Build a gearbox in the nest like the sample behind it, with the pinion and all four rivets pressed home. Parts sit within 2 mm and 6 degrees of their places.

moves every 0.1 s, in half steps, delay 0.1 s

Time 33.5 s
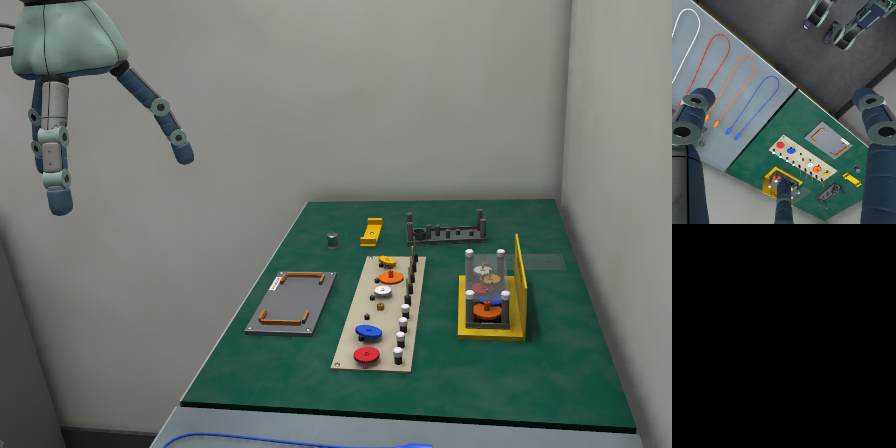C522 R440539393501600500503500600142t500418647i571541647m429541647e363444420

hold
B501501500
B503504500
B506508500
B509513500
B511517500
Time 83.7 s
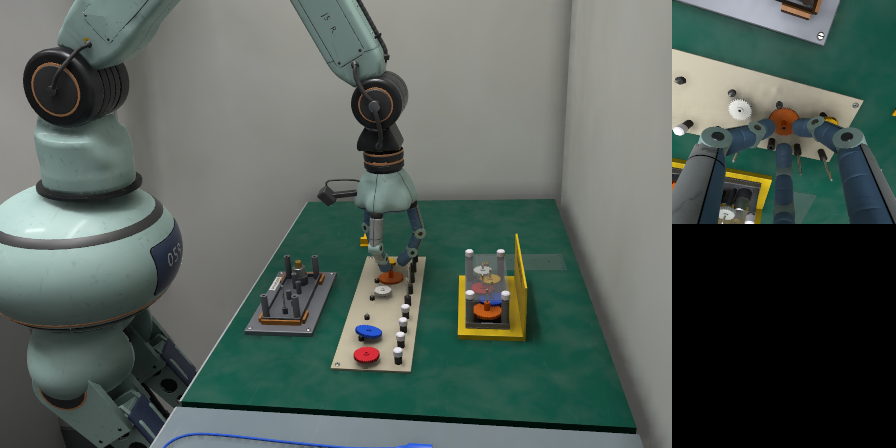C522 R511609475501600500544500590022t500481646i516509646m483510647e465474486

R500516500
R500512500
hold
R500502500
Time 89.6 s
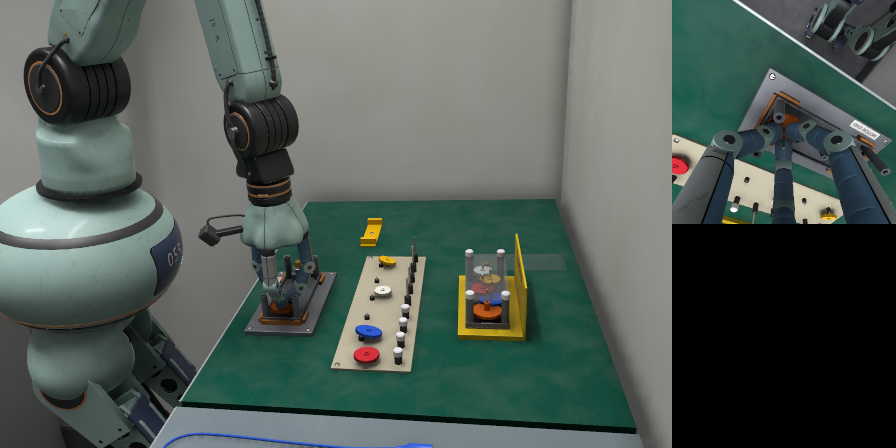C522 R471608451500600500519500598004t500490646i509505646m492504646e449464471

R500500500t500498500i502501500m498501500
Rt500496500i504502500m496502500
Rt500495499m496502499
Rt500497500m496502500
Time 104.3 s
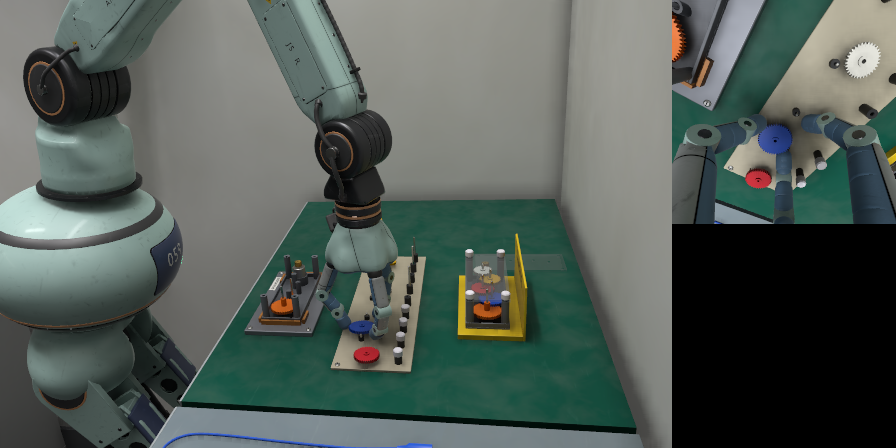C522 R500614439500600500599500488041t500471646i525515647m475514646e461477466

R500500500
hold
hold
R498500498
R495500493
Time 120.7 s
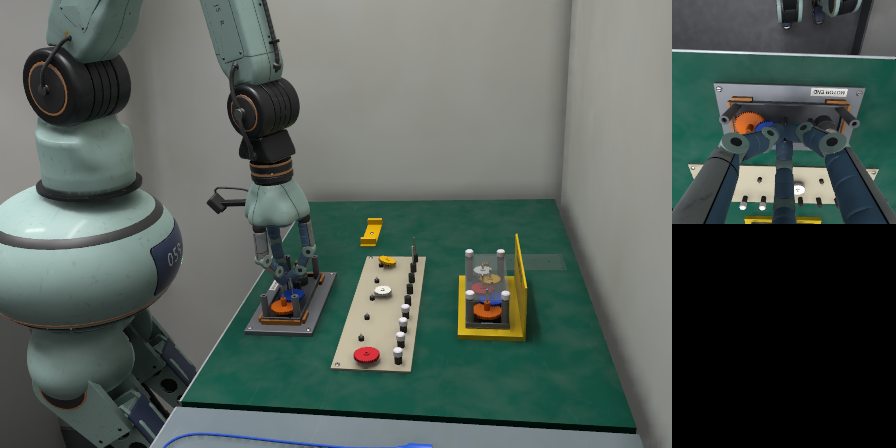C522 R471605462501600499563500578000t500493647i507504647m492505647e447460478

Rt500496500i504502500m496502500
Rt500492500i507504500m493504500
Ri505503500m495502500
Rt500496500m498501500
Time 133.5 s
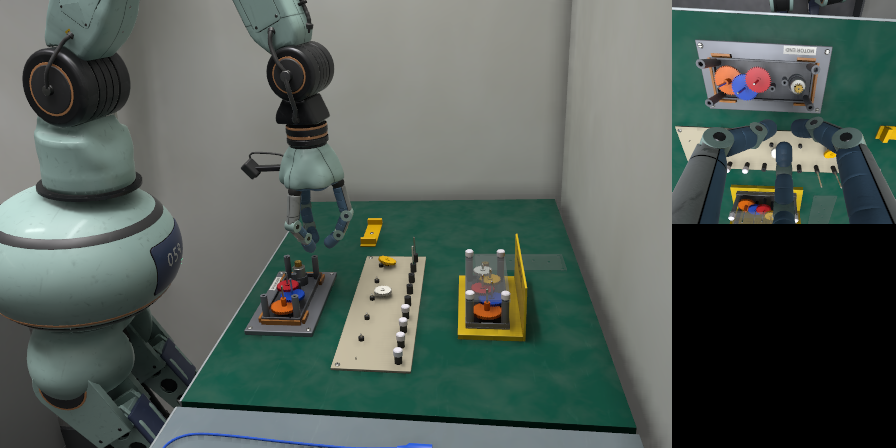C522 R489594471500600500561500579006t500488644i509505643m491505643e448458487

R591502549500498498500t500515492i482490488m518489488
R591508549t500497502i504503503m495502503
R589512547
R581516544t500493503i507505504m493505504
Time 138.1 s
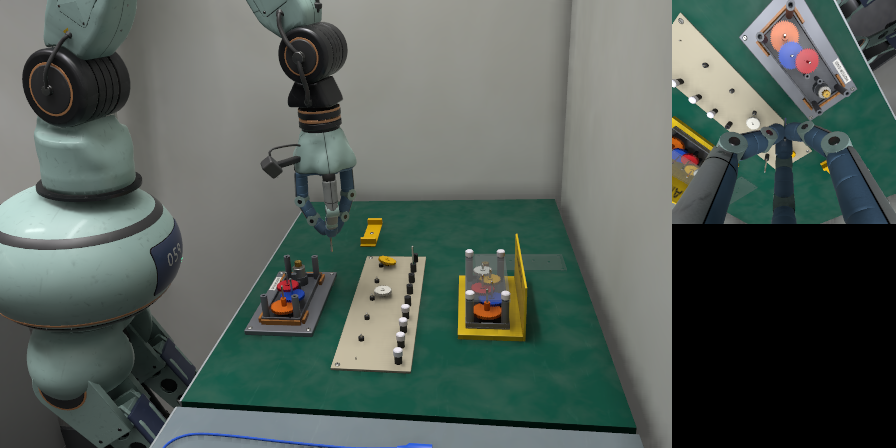C522 R487589465501600500476500597000t500493647i508504646m494504647e442455485

hold
R498502500
hold
hold
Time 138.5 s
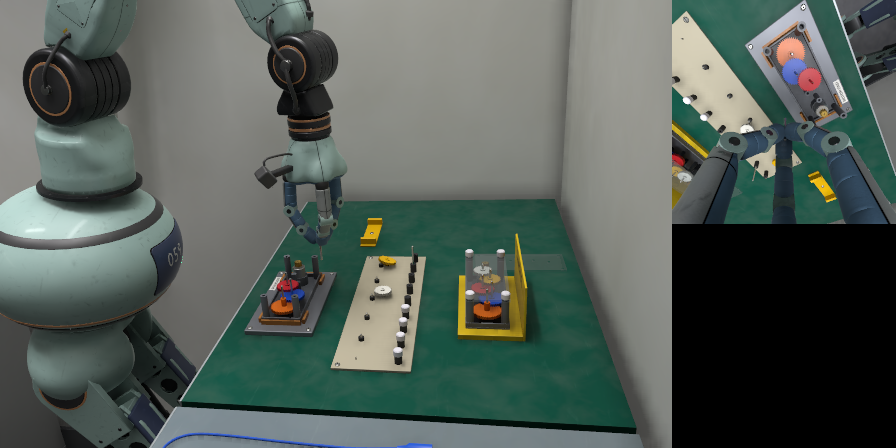C522 R486591464500600500470500596000t500493647i508504646m494504647e442455484

R499500494
R498498487500500498500
R497498481
R496498479
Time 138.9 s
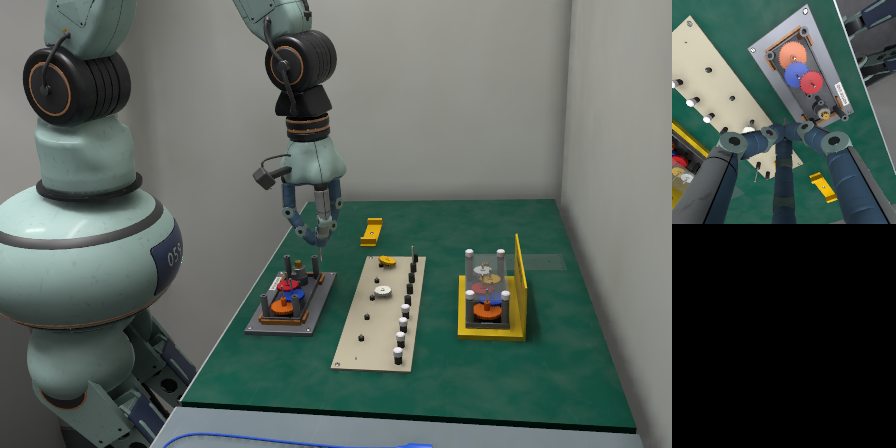C522 R485590461501600500470500596000t500493647i508504646m494504647e442455483

R497500483
R498502489
hold
hold
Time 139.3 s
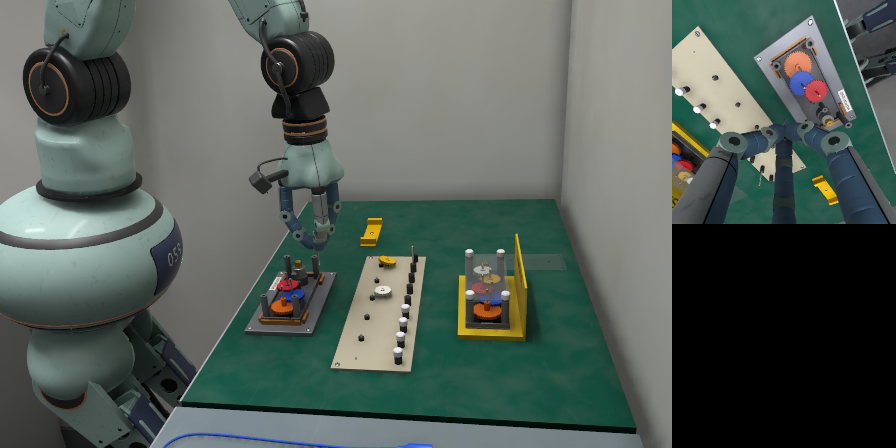C522 R485590459501600500470500596000t500493647i508504646m494504647e442455482

hold
R486506510
R470512519
R458514527
R454518530
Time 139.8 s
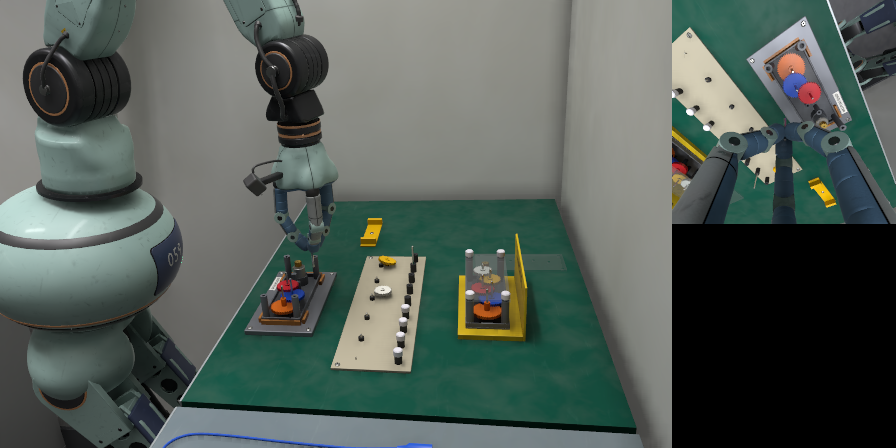C522 R481592462501600500470500596000t500493647i508504646m494504647e441454483

R468526520
R488530508
R498528502i497497499m504499498
R500522500
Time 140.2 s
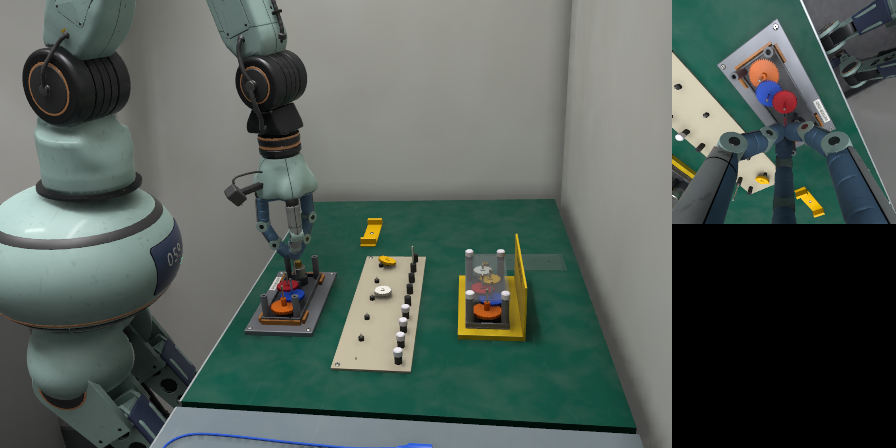C522 R475598465501600500470500596000t500493647i508504646m494504647e444456482

R500520500
R502518502
R502512502
R502506500i495499497
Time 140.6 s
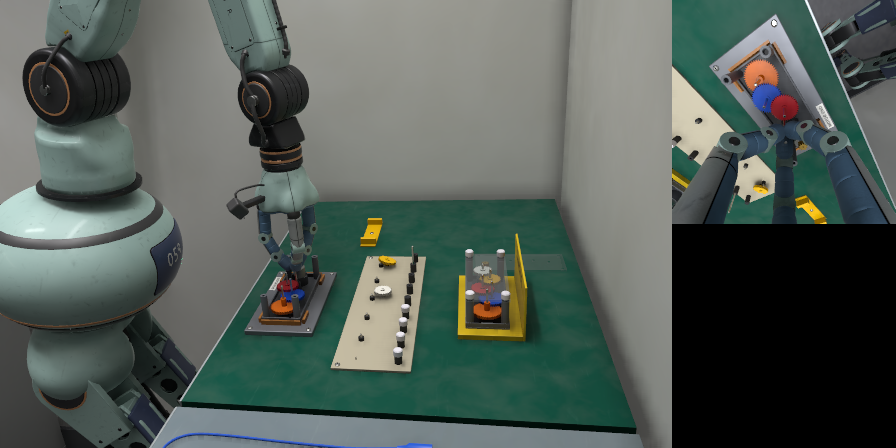C522 R475602465501600500470500596000t500493646i509503647m494504647e446458481

hold
hold
R503484496
R509466494
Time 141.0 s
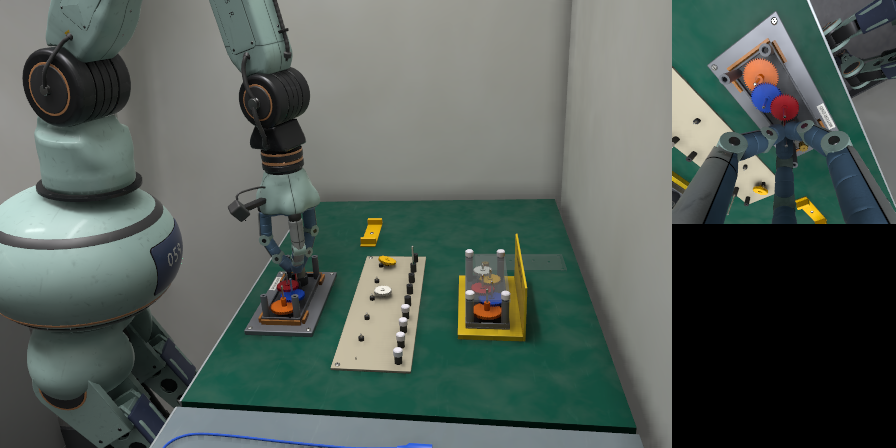C522 R475602465501600500470500596000t500493646i509504646m494504647e446458481

R528458481
R544460470
R542474469
R528492479
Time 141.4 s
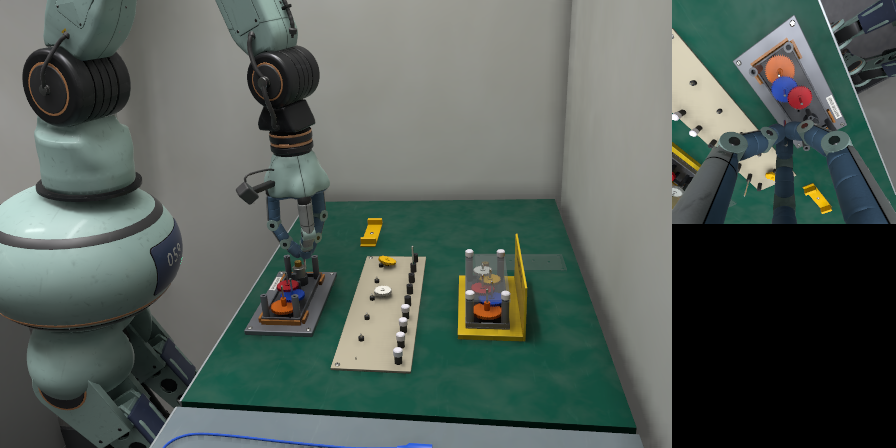C522 R482593461501600500470500596000t500493646i509504646m494504647e443456482

R514500488
R505500497498500500500
Ri494500498m503498498
hold
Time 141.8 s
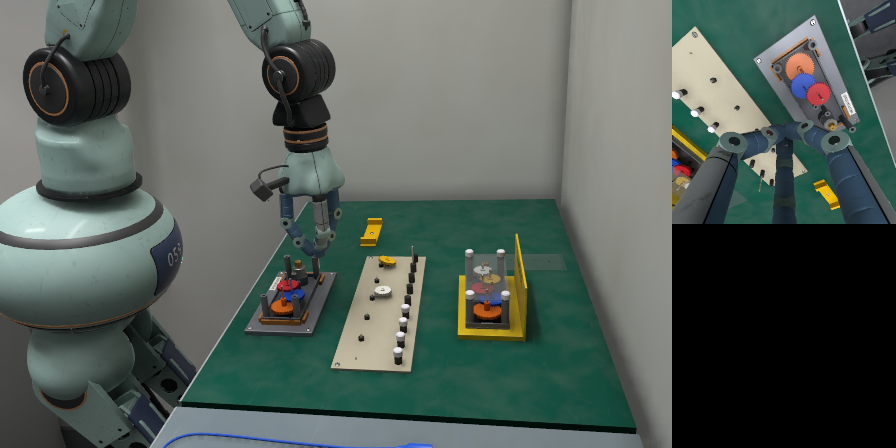C522 R485593459501600499470501596000t500493646i509504646m494504647e444456481

R500500502
R502498511
R504496523
R506496536
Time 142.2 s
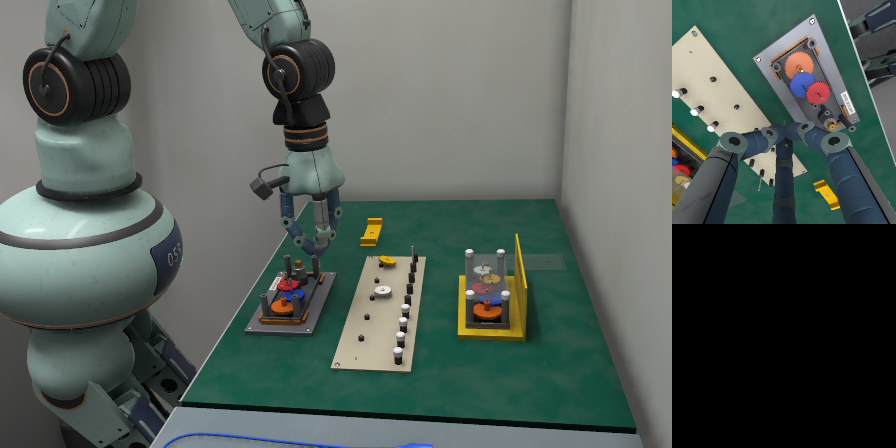C522 R485593460501600499470501596000t500493646i508505647m494504647e443456483

R508496542
R506500534
R504506521
R502506511
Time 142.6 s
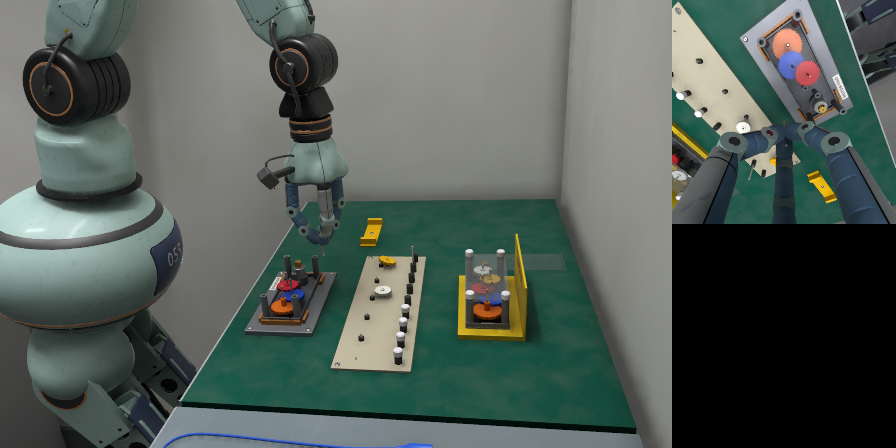C522 R486592468501600499470501596000t500493646i508505647m494504647e444455486

hold
hold
hold
R485504495
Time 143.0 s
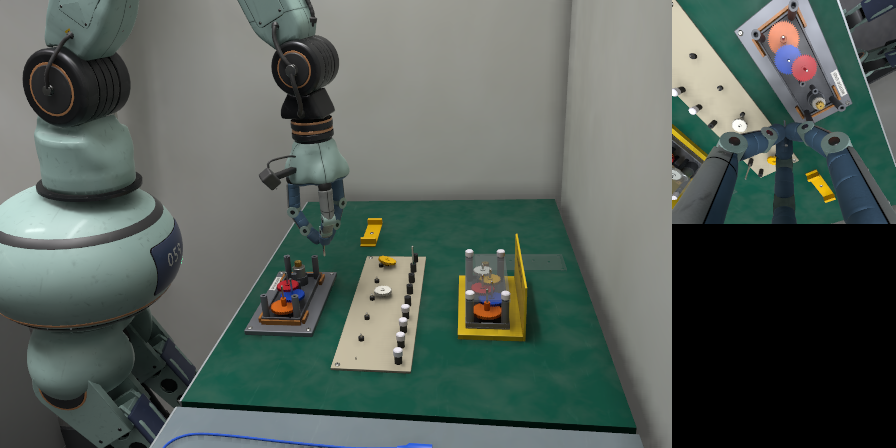C522 R487593469501600499470501596000t500493646i508505647m494504647e444456486

R467510490
R452514487
R447518488
R465524491
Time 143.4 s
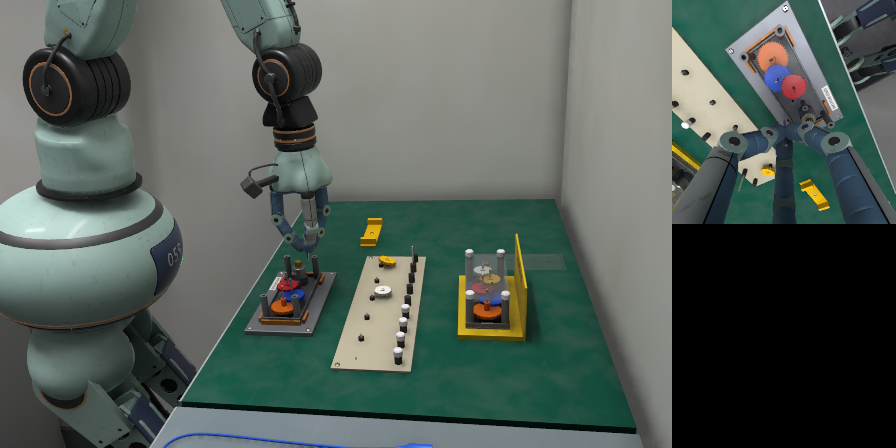C522 R477596466501600499470501596000t500493646i508505647m494504647e442455484

R486528497
R496528499
R500524500i495498497
R500520500
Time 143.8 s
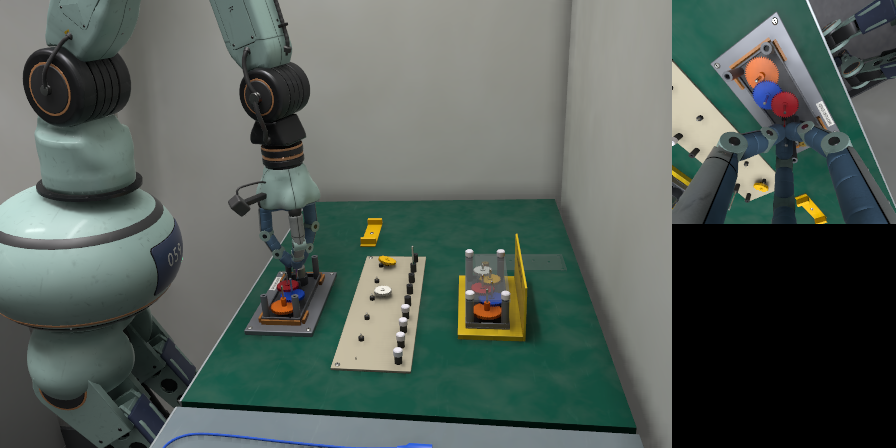C522 R475602466501600499471501596000t500493646i508505647m494504647e446458482

R500516498
R500510500
R502504500
hold
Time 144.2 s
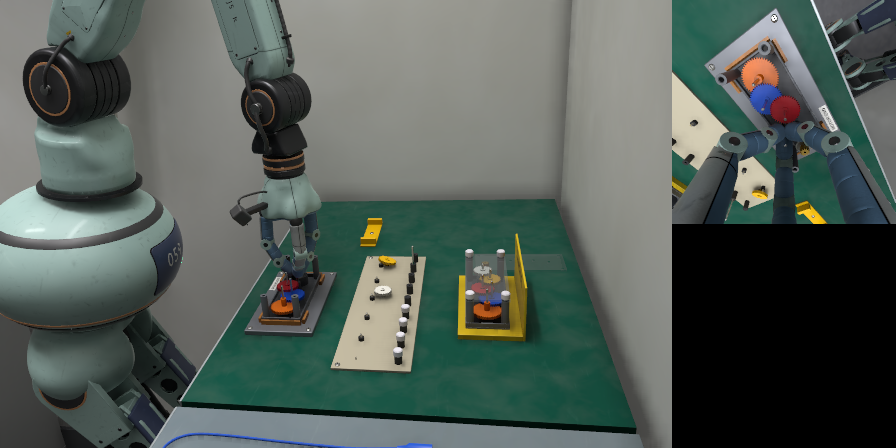C522 R476604466501600499470501596000t500493646i508504646m494504647e448460481

R500500500
hold
R500502500
R500506500
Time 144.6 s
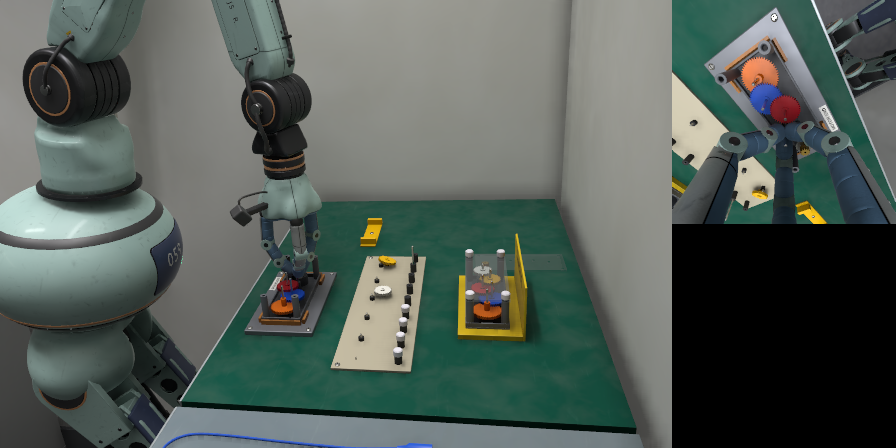C522 R476604466501600499470501596000t500493646i508504646m494504647e449460481

R500508500
R500508500
R500506500
R500504500
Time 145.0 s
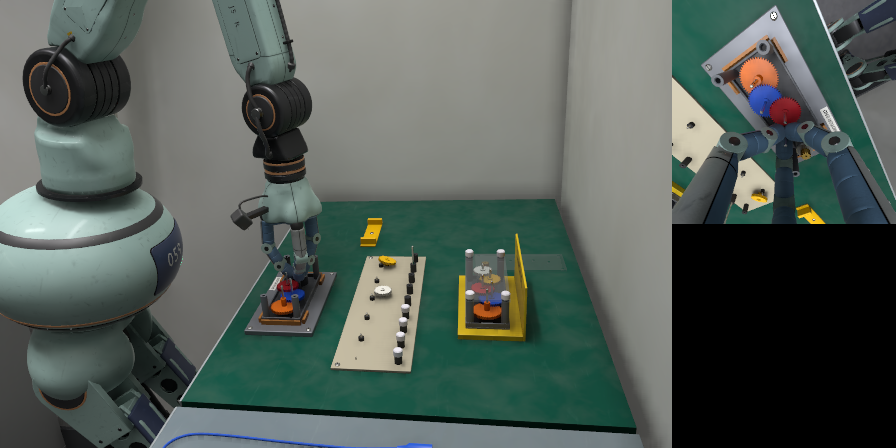C522 R476606466501600499470501596000t500493646i508504646m494504647e450461480

hold
hold
hold
hold
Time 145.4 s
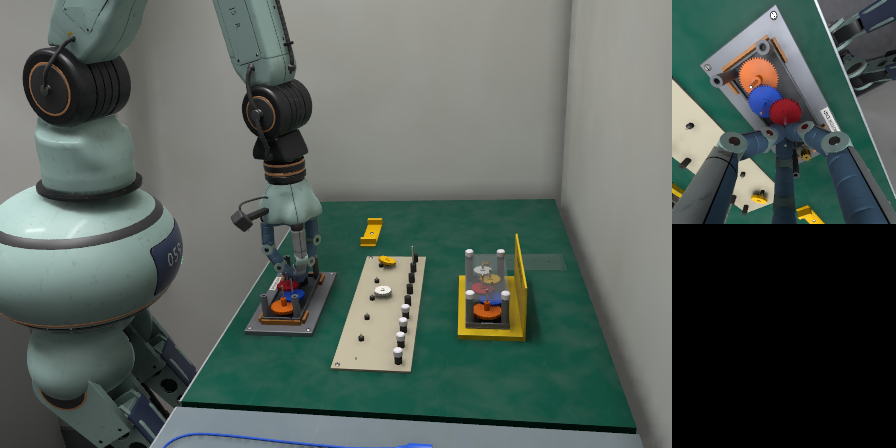C522 R476606466501600499470501596000t500493646i508504646m494504647e450461480

Rt500501500i497499499m503499499
Rt500501500i499500500m501500500
Rt500499500i501501500m499501500
Rt500496500i503502500m497502500
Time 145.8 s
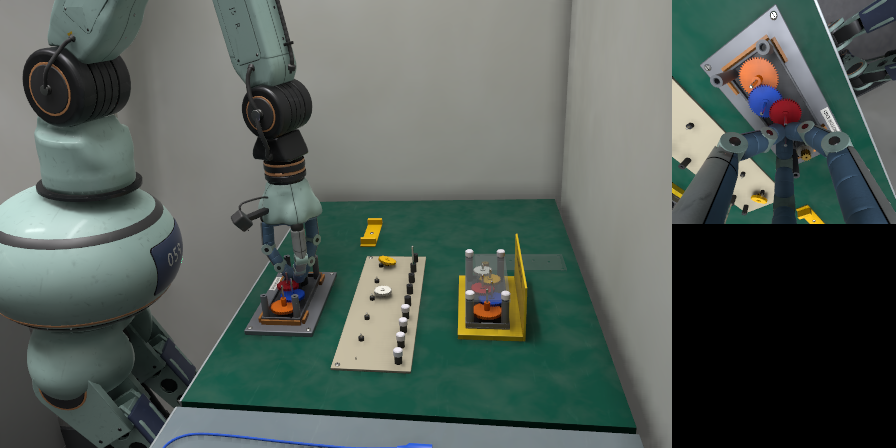C522 R476606466501600499470501596001t500493647i509505647m493505647e450461480

Rt500493500i505503500m494503500
Rt500493500i505503500m494503500
Ri503502500m496502500
Rt500498500
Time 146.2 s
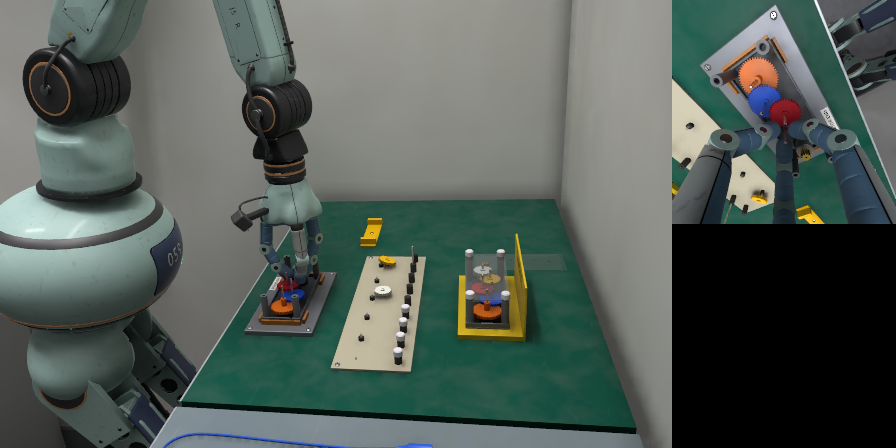C522 R476606466501600499470501596013t500486647i513507646m488507647e450461480

hold
hold
hold
R500494500
R500486500
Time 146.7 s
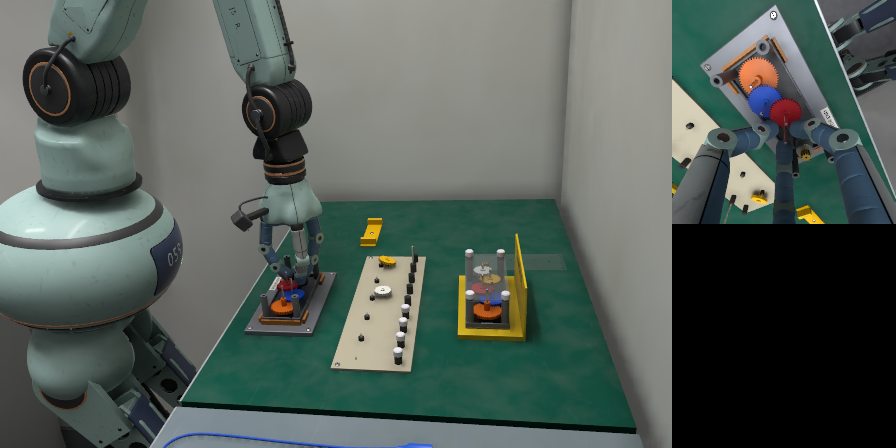C522 R475606466501600499470501596014t500485647i513508647m487508647e450461480

R500482500
R500482500
R500484500
R500490500
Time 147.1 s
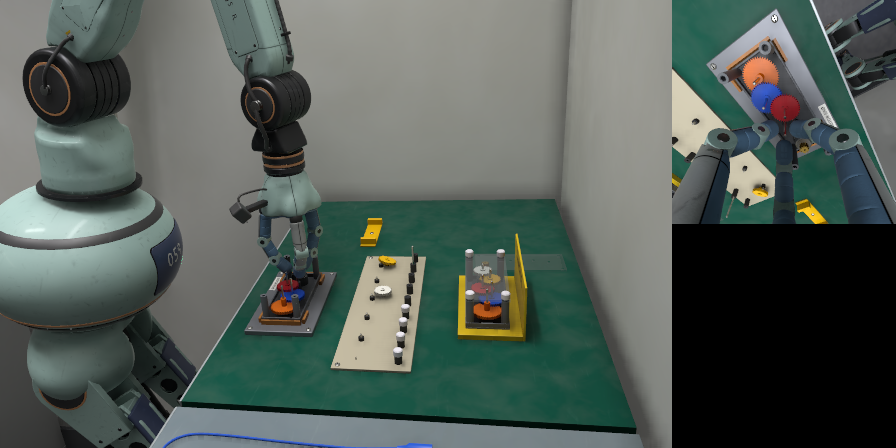C522 R476602466501600499470501596014t500485647i513508647m487508647e446458482

hold
hold
R506484503t500497500i502501500m498501500
R517470509500502500500t500490500i508505500m491505500
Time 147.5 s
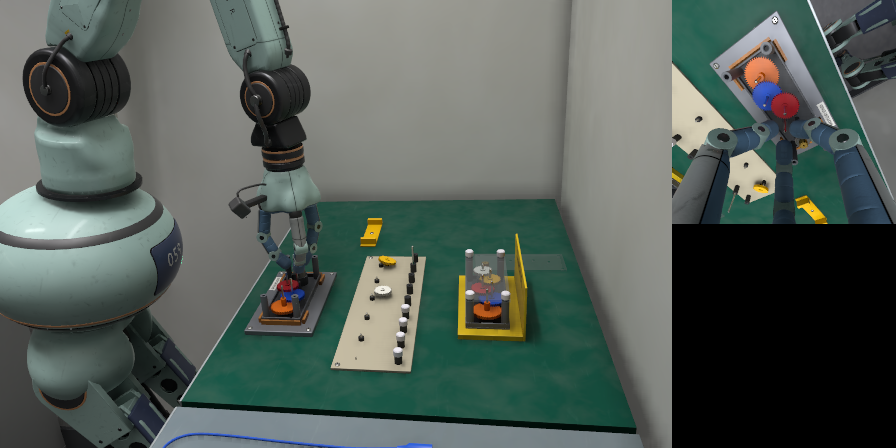C522 R476601466501600499471501596014t500485647i514508647m487508647e445457482

R542472526500506500500
R569484543502508502500
R586498552502508500500
R588508553500508500500
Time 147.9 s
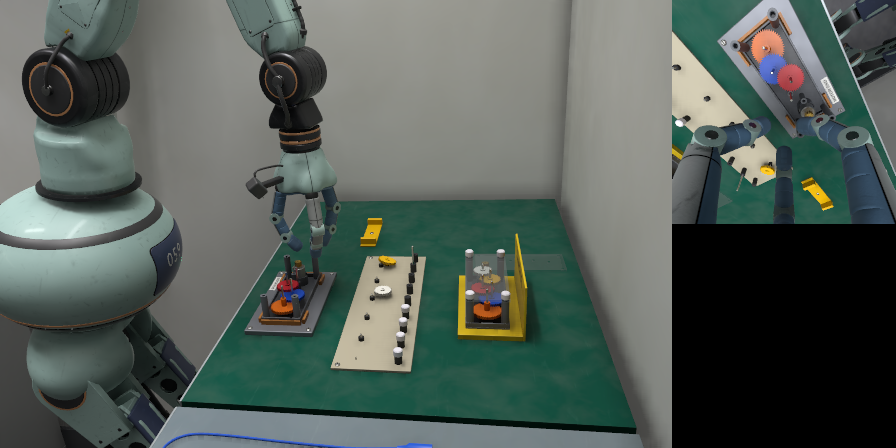C522 R487596473500600500475500597033t500475647i521512647m479512647e448458488

R586516554500508500500i501500500
R582524552500508498500
R573534544500508498500
R557540535500508498500
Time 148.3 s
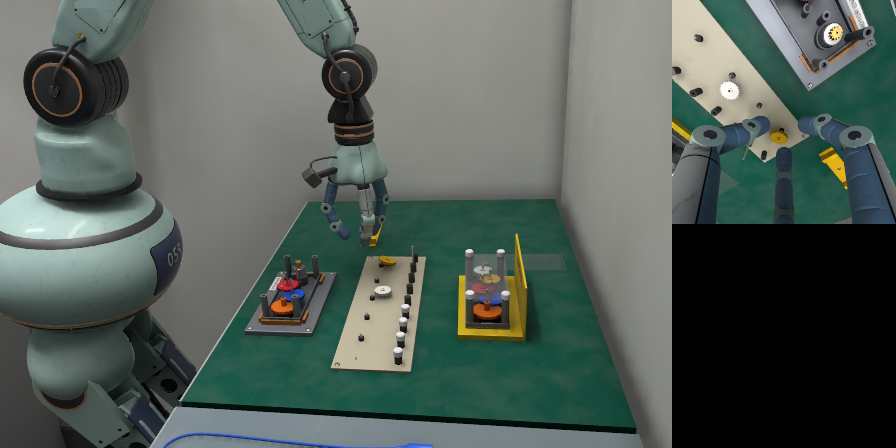C522 R505600484500600499481501598034t500475647i522512647m478513647e459466492

R533540520
R511532506
R500518500
hold
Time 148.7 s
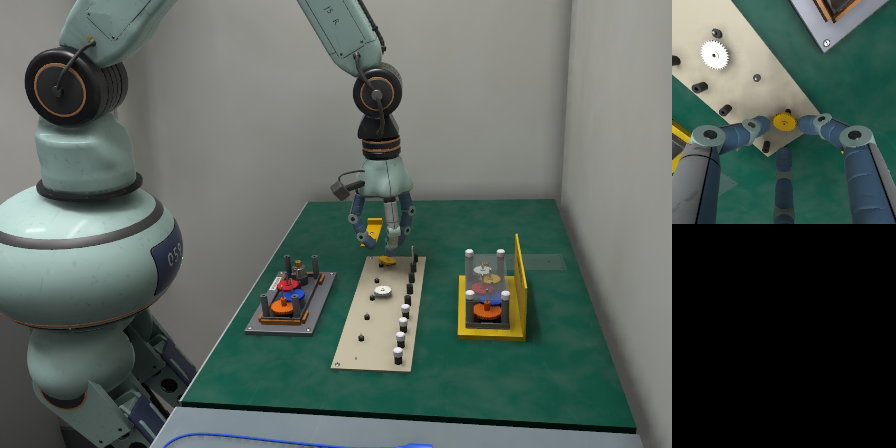C522 R511608488500600499483501599034t500475647i522512647m478513647e464472493

hold
hold
R500510498
R500522498
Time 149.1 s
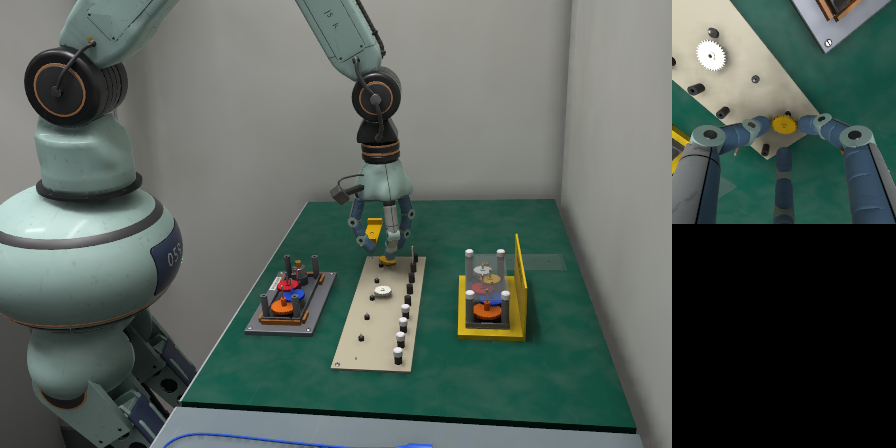C522 R511609488501600499483501599034t500475647i522512647m478513647e465472493

R502526500
R504522503
R508512503
R511504504
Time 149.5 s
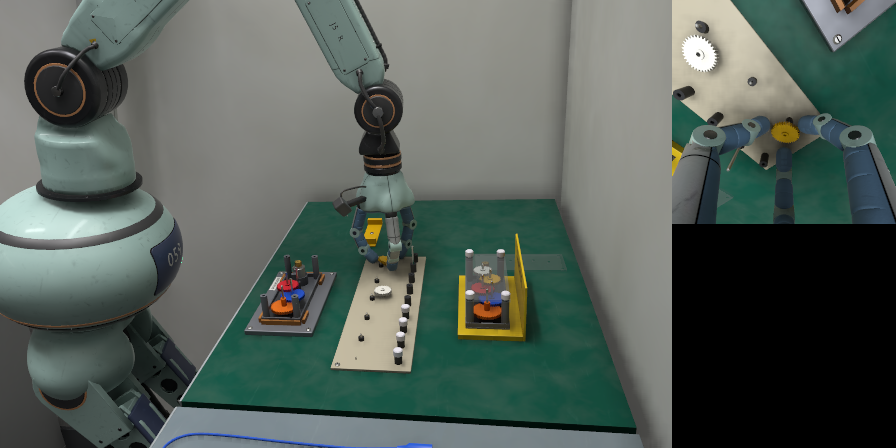C522 R512613488501600499483501599034t500475647i522512647m478513647e467476493

R513500505
R513500505
hold
hold
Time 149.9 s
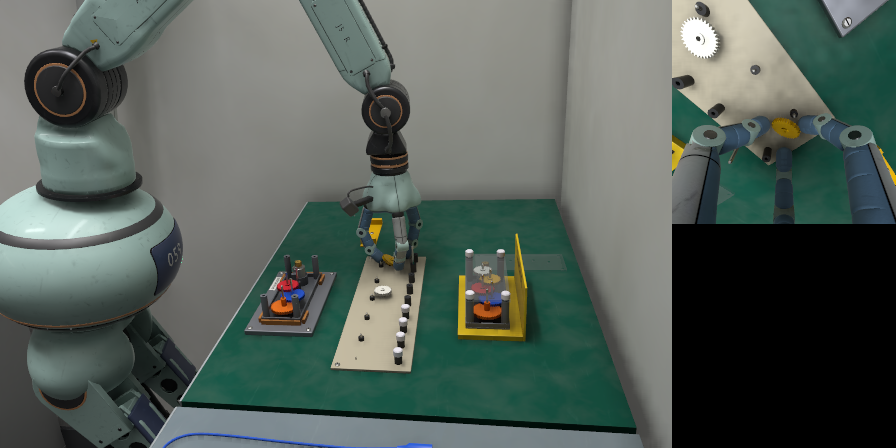C522 R514613489501600499483501599034t500475647i522512647m478513647e468477494

hold
hold
hold
R500486500
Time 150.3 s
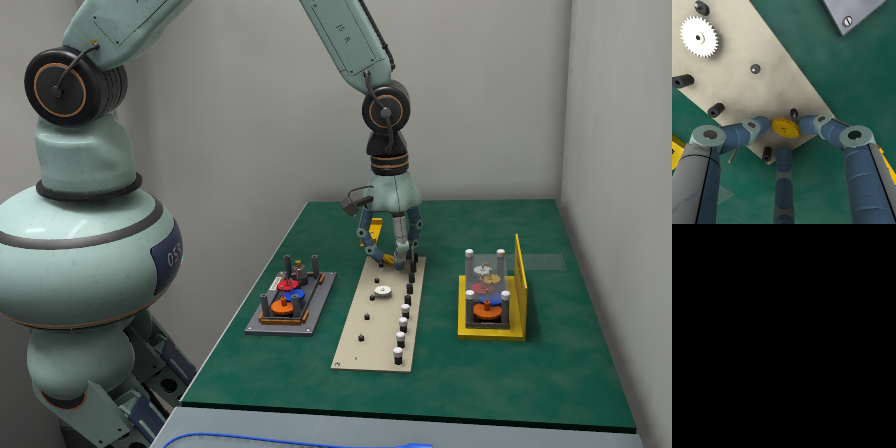C522 R514613489501600499483501599034t500475647i522512647m478513647e468477494

R500472500
R500462500
R498462500502502500500
R493474495502508502500
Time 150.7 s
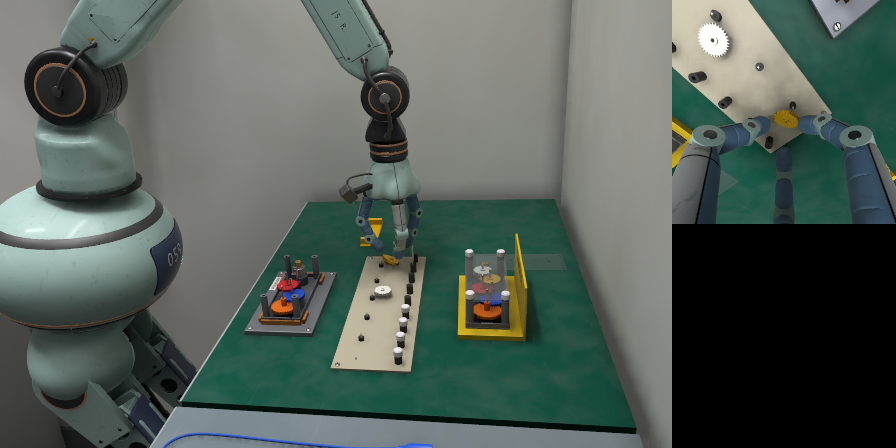C522 R514606489501600500484500599034t500475647i522512647m478513647e464472494

R489494492500514502500
R491510494500510500500
R496520497
hold
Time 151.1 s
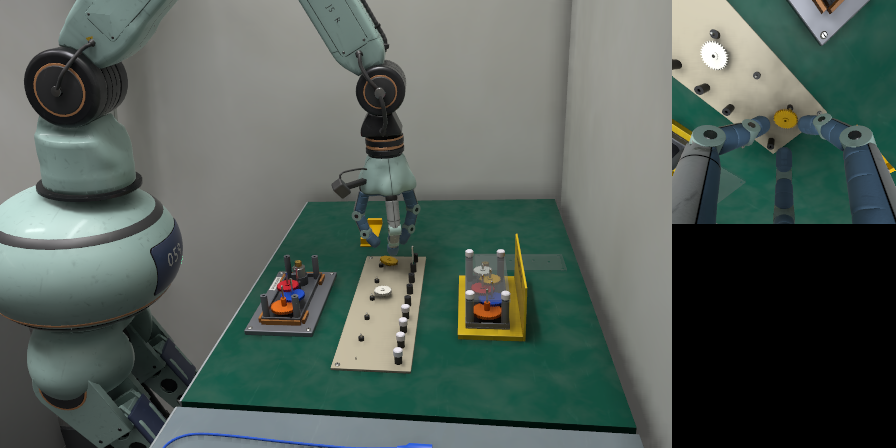C522 R512607488500600500491500600034t500475647i522512647m478513647e464472493

R500504500
hold
hold
R498504500500508500500
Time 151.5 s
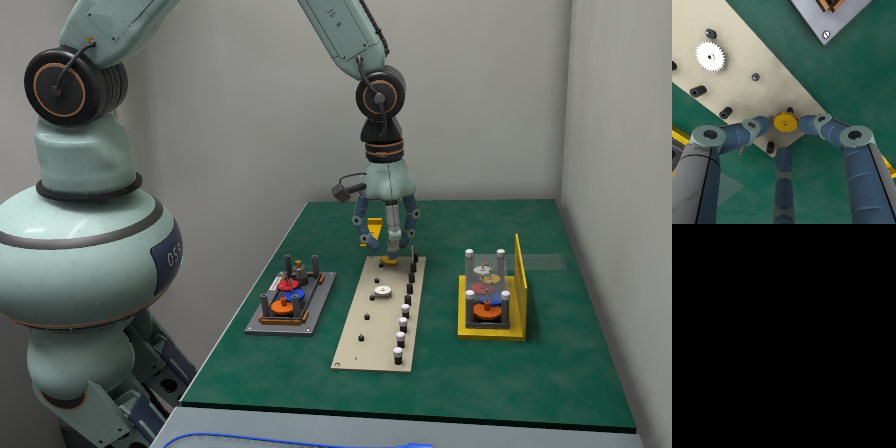C522 R512608488500600500490500600034t500475647i522512647m478513647e464472493

R496510499500514500500
R496518499500514500500
R498522500500512500500
R501522504
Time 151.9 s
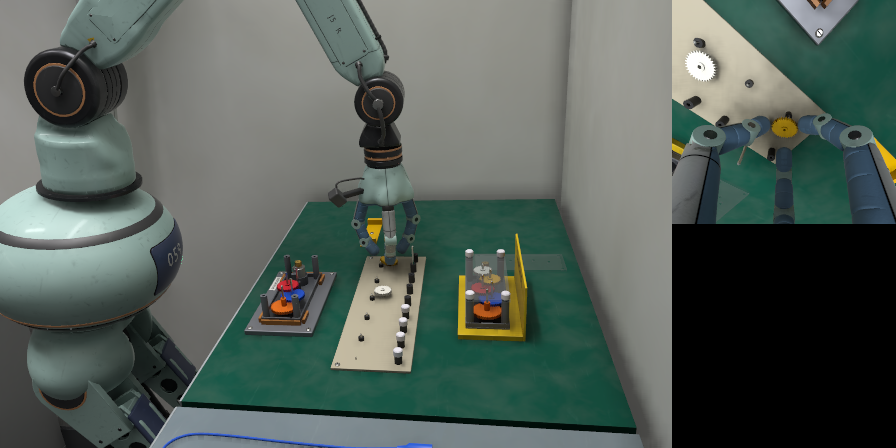C522 R512611488500600500500500600034t500475647i522512647m478513647e466474493

R504518509
R506510511
R508504514
R506500509
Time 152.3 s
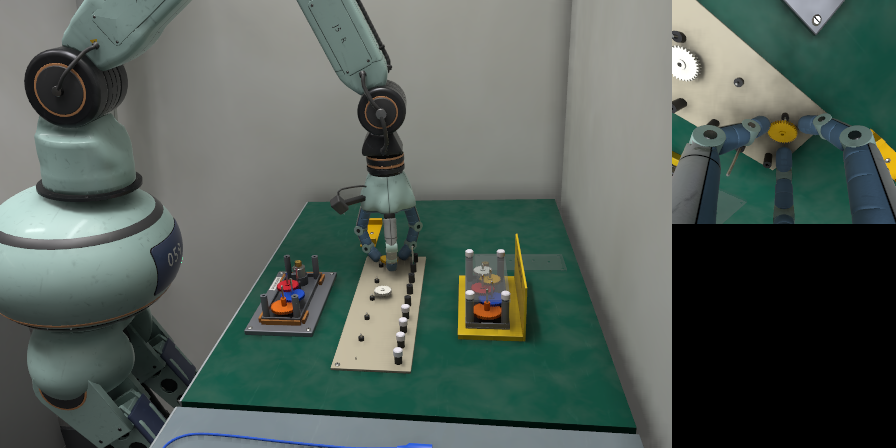C522 R513614490500600500501500600034t500475647i522512647m478512647e468476494

hold
hold
hold
R498500498
R494500497
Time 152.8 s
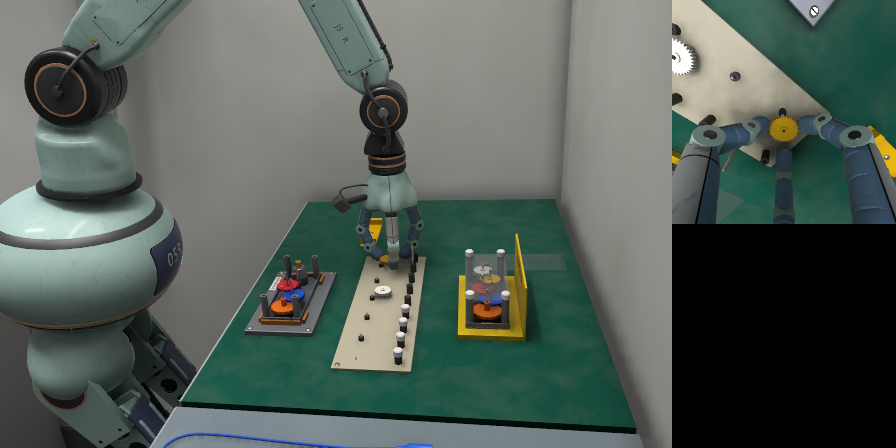C522 R513614490500600500501500600034t500475647i522512647m478513647e468476494

R494500497
R494500497
R494500497
R494500497
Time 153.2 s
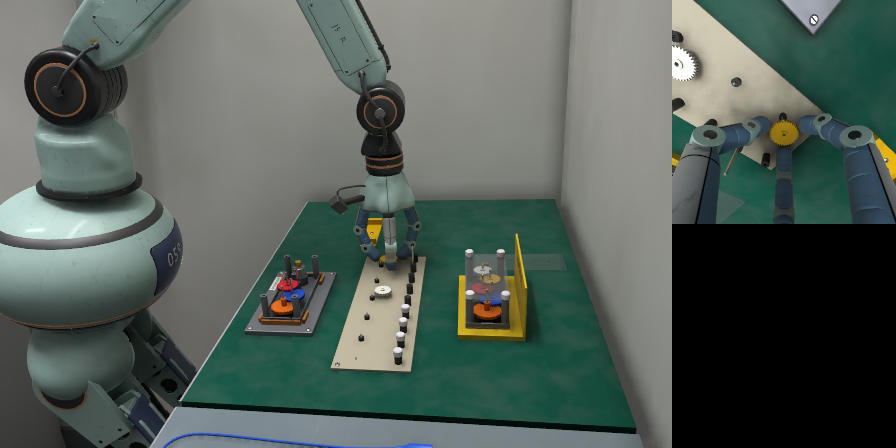C522 R512614489500600500501500600034t500475647i522512647m478513647e467476494

hold
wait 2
Rt500505500i496498500m504497500
hold
Rt500505500i496498500m505497500
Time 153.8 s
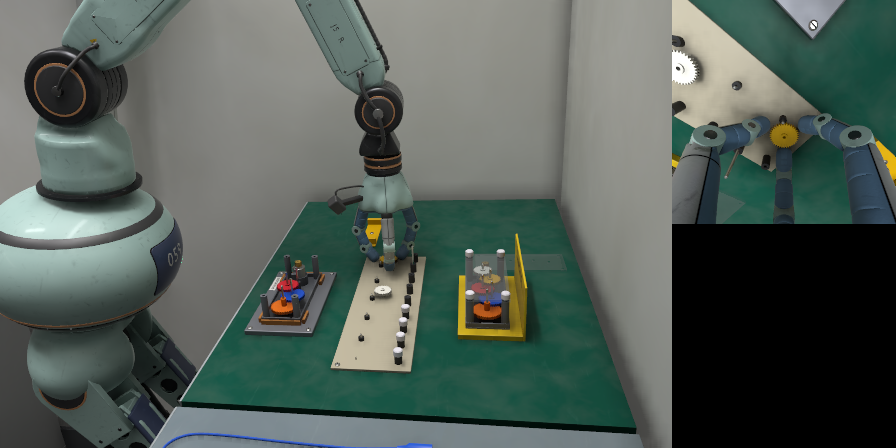C522 R511614489500600500501500600030t500478647i520512647m480512647e467476494

Rt500505500i496498500m505498500
Rt500501500i499499500m502499500
Rt500504498i495497497m505497497
Rt500505497i492495496m508496496
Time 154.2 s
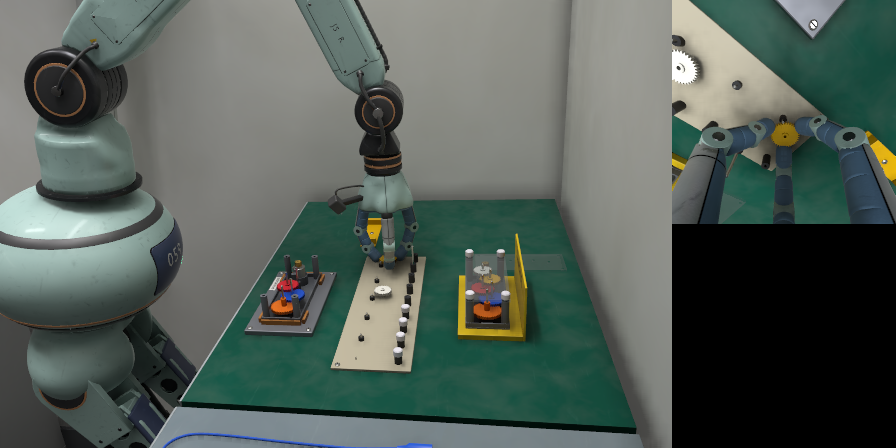C522 R511613489501600500501500600025t500480647i519511647m482510647e467475494

hold
Ri494496497
hold
hold
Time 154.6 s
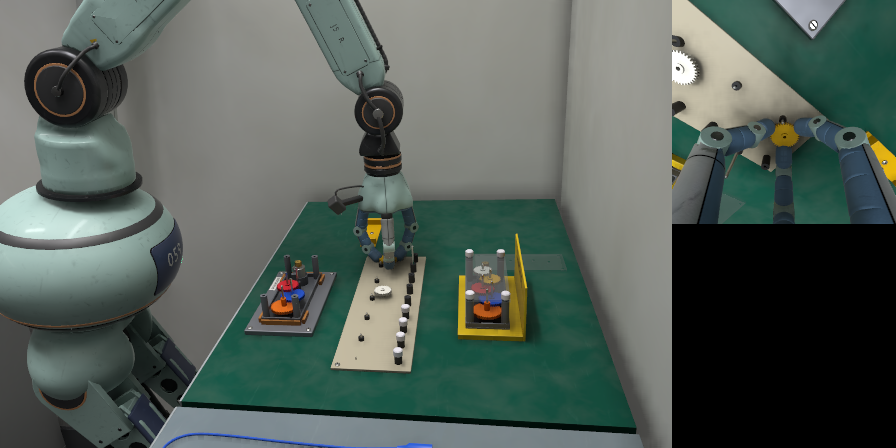C522 R511614489500600500501500600023t500481646i518510646m483510647e467476494

R500484500
R500466500
R498454498
R491448494500496500500
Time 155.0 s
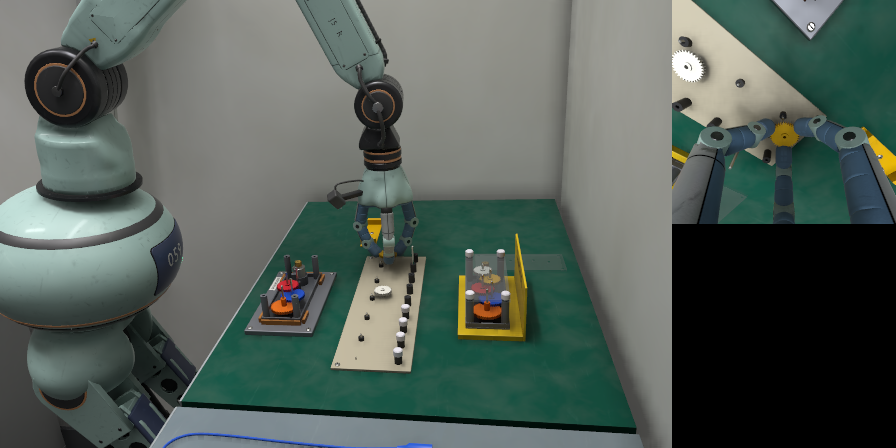C522 R511609489501600500501500600023t500481646i518510646m483510647e464471494

R468452478500490500500
R440458460500484502500
R424466451500482502500
R418474448500482500500
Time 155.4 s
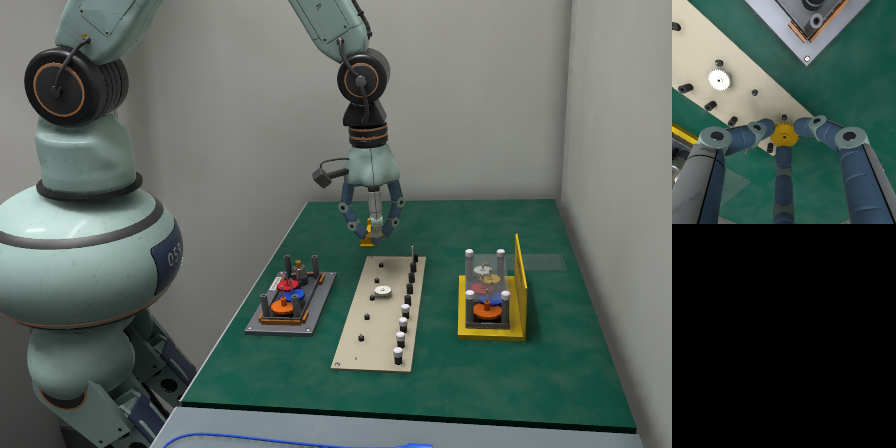C522 R502599483500600500492500600023t500481646i518510646m483510647e454462491

R418484446500482500500
R418492446500482502500
R422500449498482502500
R435508457498484502500
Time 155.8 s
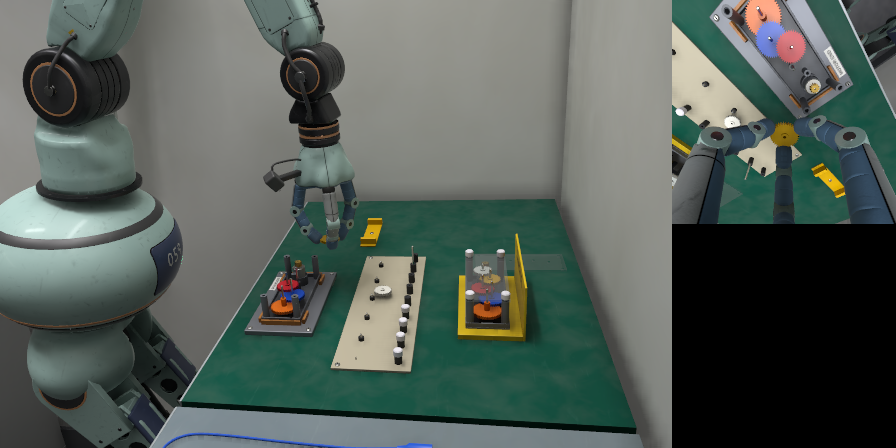C522 R484596471501600500479500598023t500481646i518510646m483510647e444456486

R454514471500488502500
R475518483500490502500
R487512492
R496504497
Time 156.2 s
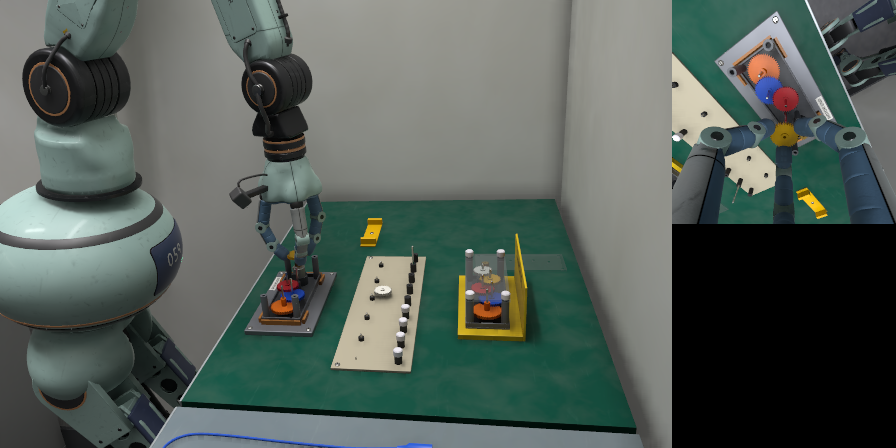C522 R476599465500600500470500595023t500481646i518510646m483510647e444456482

hold
hold
R500504502
R500506502
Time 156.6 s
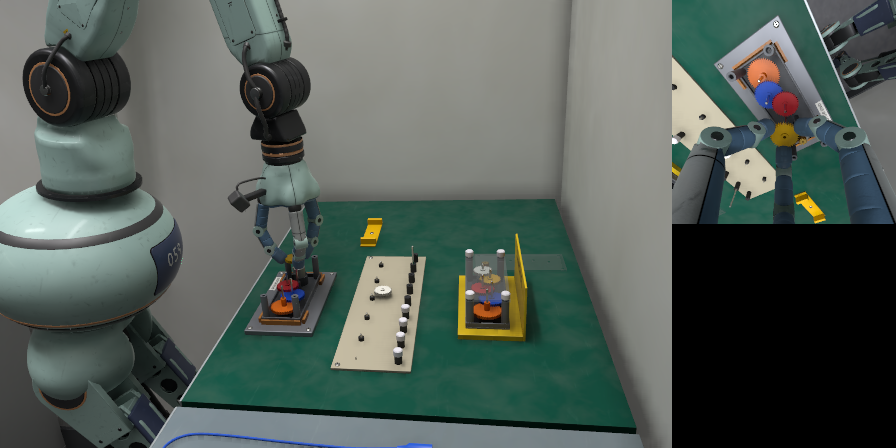C522 R475599465500600499470501595023t500481646i518510646m483510647e444457482

R500508502i494497498m506496497
R502508500
R500508500
R500506500
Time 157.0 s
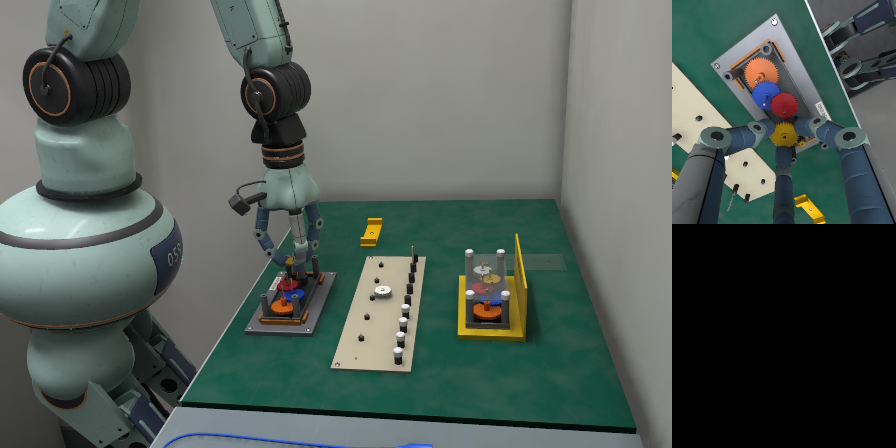C522 R475601466500600499470500595023t500481646i518510646m483509646e446458482

hold
hold
hold
R500508500
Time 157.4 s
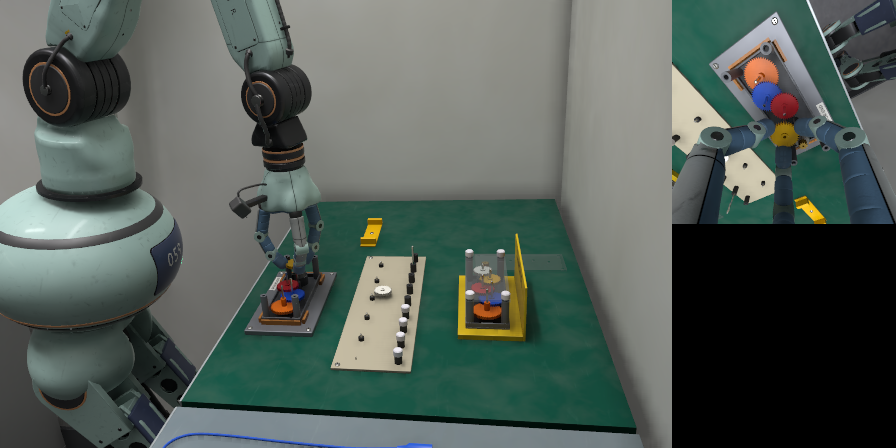C522 R475601466500600499470501595023t500481646i518510646m483509646e446458482

R500514500
R500518498
R500520498
R500518500
